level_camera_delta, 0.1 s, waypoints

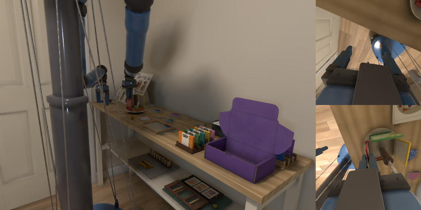R -198 295 1441, -4 100 6, 81 0 59, 10. L -382 331 1427, 0 100 0, 74 0 -67, 94. Base. Camera 1253, 0 23 97, 100 -2 0

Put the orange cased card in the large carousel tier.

R500475500500500500498 L501499500500500500500 B500501500
